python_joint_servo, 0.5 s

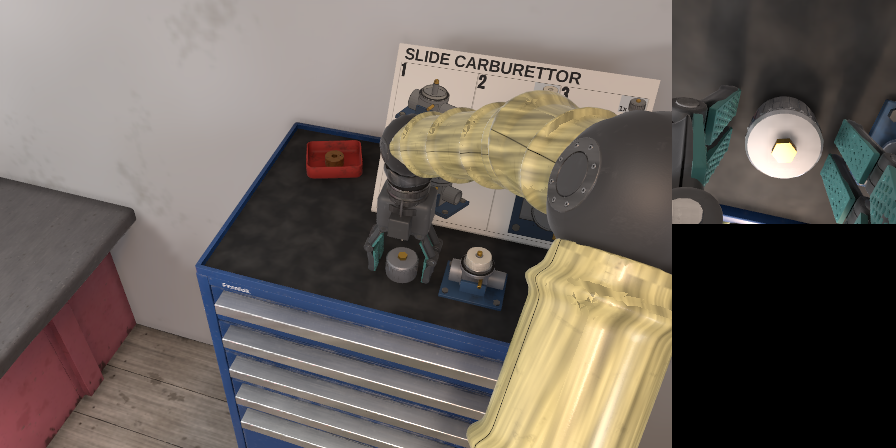R joints 144 16 18 96 -29 -56 35, 783 -208 27, 0 0 -100, -20 -98 0, 76. Torso joints 527. Base. Camera 67 -205 762, 73 11 -68, 13 -99 -1
arm.servo_j([2.512, 0.283, 0.320, 1.667, -0.505, -0.979, 0.610])
arm.gripper.move(0.076)
torso.move(0.527)
base.move(0.000, 0.000, 0.000)

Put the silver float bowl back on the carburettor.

arm.servo_j([2.512, 0.283, 0.320, 1.667, -0.504, -0.978, 0.609])
arm.gripper.move(0.014)
